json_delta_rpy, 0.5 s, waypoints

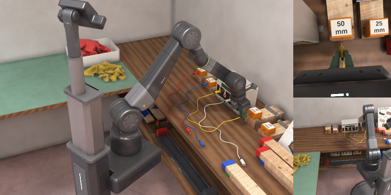R 618 -289 896, 31 -14 -94, -41 -91 0, 14. Base. Camera -846 -958 1944, 63 57 -52, 67 -74 0

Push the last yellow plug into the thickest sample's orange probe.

{"arm": {"position": {"x": 0.9, "y": -2.9, "z": 0.0}, "grip": 0.00}}
